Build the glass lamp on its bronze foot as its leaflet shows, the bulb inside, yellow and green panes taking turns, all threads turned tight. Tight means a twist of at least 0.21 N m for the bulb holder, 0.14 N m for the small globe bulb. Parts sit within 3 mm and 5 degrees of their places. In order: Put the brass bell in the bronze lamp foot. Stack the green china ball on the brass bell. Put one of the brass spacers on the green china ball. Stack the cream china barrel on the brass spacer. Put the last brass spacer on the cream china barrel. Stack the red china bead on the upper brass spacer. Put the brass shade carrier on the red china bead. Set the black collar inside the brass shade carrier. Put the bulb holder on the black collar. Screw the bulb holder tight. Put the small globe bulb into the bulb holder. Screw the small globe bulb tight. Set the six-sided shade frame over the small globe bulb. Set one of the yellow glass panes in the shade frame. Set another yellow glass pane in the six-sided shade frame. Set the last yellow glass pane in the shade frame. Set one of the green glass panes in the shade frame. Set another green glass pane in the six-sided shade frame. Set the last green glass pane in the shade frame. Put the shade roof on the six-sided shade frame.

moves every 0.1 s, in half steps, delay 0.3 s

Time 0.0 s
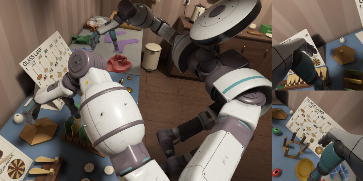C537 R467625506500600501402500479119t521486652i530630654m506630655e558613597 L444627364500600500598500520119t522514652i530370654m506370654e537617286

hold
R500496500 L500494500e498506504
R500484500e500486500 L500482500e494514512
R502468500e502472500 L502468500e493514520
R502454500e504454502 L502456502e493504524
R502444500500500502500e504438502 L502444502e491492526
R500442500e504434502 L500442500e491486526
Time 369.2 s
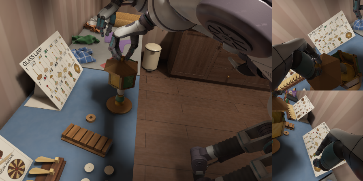C537 R466606511494600494431491429003t521541653i524575655m509554593e593579554 L497595429498600500600502492012t522457653i533426655m509424654e538510315

L507506558501504502500
L510508562e481520547
L510508555502504501500e472540540
L505510538e477536528
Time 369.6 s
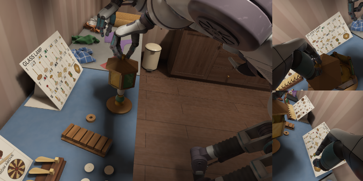C537 R466606511494600494431491429003t521541653i524575655m509554593e593579554 L498596436499600500600501491012t521457653i533426655m509424654e536510321

L502512522
L503516510
L503514503
L500514500
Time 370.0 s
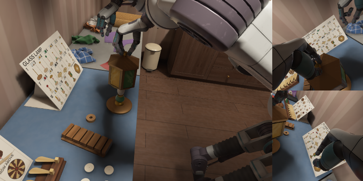C537 R466606512494600494431491429003t521541653i524575655m509554593e593578554 L500598446498600501599502489012t521457653i533426655m509424654e532515329

L500514500
L500510500
hold
hold
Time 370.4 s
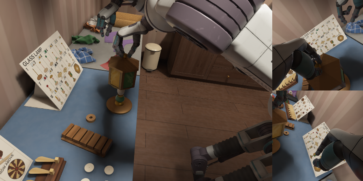C537 R466606511494600494431491429003t521541653i524575655m509554593e593578554 L500601447498600501599502488012t521457653i533426655m509424654e531517331

Lt500496499i500502499m500502499
Lt500501500i500501500m500501500
Li500499500m500499500
Lt500501500
Lt500501500i500499500m500499500
L500502500t500501500i500498500m500499500
Lt500505500i500494500m500495500
Lt500509500i500491500m500489500
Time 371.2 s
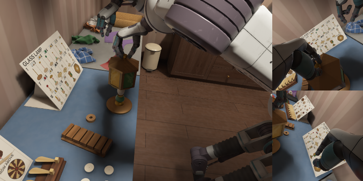C537 R466606511494600494431491429003t521541653i524575655m509554593e593578554 L500602447498600502599503489015t521459653i533425655m509423654e530518331

Lt500512500i500490500m500488500
Lt500512500i500490500m500489500
Lt500511500i500489500m500490500
Lt500511500i500489500m500490501
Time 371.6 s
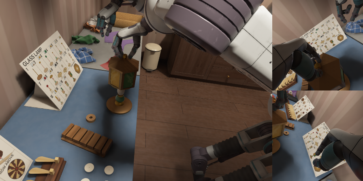C537 R466606511494600494431491429003t521541653i524575655m509554593e593578554 L500602447498600502599502488026t521464653i533419655m509417654e530518331

Lt500511500i500489500m500489500
Lt500509500i500492500
Lm500497500
hold
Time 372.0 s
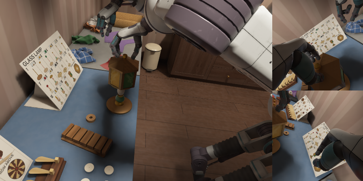C537 R466606511494600494431491429003t521541653i524575655m509554593e593578554 L500602447498600501599502488054t521478653i533405655m509403654e530518331

Lm500501500
hold
hold
hold
hold
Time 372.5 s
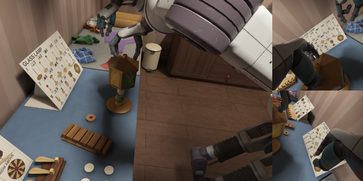C537 R466606511494600494431491429003t521541653i524575655m509554593e593578554 L500602447498600502599502488070t521487653i533397655m509396654e530518331

hold
L500488500
L500466500
L504448486e518470482
L510444464
L516450435
L523456408e529478408
L527462394e533486392
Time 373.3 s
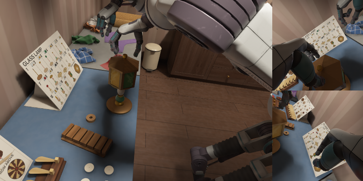C537 R466606512494600494431491429003t521541653i524575655m509554593e593578554 L500596447498600502599503488070t521487653i533397655m509396654e532515329

L528462391e523518382
L524468405e519530396
L518478426e521518423
L510486455
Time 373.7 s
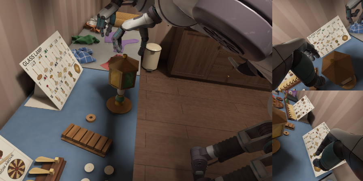C537 R466606511493600494431491429003t521541653i524575655m509554593e593578554 L504587430497600502599503489070t521487653i533397655m509396654e538511312

L505494482
hold
hold
hold
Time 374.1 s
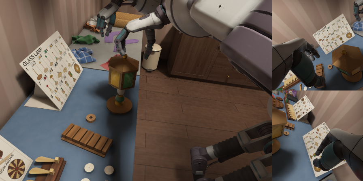C537 R466606511493600494431491429003t521541653i524575655m509554593e592579554 L508582415497600502599503488070t521487653i533397655m509396654e542514295

hold
hold
hold
L500498500
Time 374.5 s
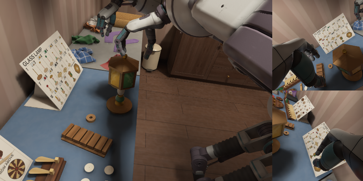C537 R466606512494600494431491429003t521541653i524575655m509554593e593579554 L508582414498600502599503488070t521487653i533397655m509396654e542514295

hold
L499500498
hold
hold
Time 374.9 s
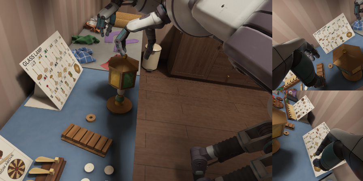C537 R466606511494600494431491429003t521541653i524575655m509554593e593579554 L508582414498600501599503488070t521487653i533397655m509396654e542514295

hold
hold
hold
hold
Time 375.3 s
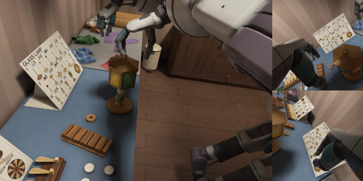C537 R466606511494600494431491429003t521541653i524575655m509554593e593579554 L508582414498600501599503488070t521487653i533397655m509396654e542514295

hold
hold
hold
hold
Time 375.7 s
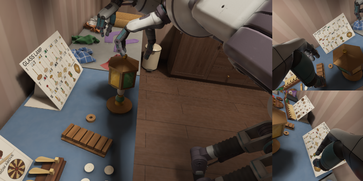C537 R466606511494600494431491429003t521541653i524575655m509554593e593579554 L508582414498600501599503488070t521487653i533397655m509396654e542514295

hold
hold
hold
hold
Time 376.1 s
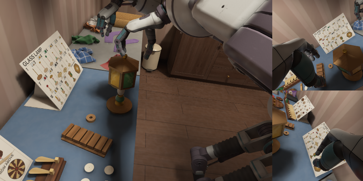C537 R466606511494600494431491429003t521541653i524575655m509554593e593579554 L508582414498600501599503488070t521487653i533397655m509396654e542514295

done
